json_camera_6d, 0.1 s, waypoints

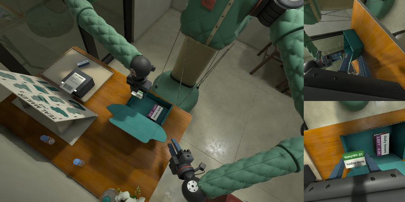R -70 -42 790, -12 45 89, 87 48 -13, 58. L 94 199 708, -28 -60 75, -39 79 48, 26. Base. Camera 1565, 12 -45 -89
{"right": {"position": [-0.070, -0.042, 0.790], "rotation": [0.486, -0.752, 0.446, 0.866, 0.484, -0.128], "gripper": 0.058}, "left": {"position": [0.094, 0.199, 0.708], "rotation": [0.877, 0.159, 0.454, -0.390, 0.786, 0.480], "gripper": 0.026}, "base": [0.000, 0.000, 0.000]}

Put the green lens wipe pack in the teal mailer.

{"right": {"position": [-0.045, -0.009, 0.810], "rotation": [0.439, -0.776, 0.453, 0.890, 0.446, -0.098], "gripper": 0.054}, "left": {"position": [0.094, 0.198, 0.708], "rotation": [0.875, 0.156, 0.459, -0.389, 0.791, 0.472], "gripper": 0.026}, "base": [0.000, 0.000, 0.000]}
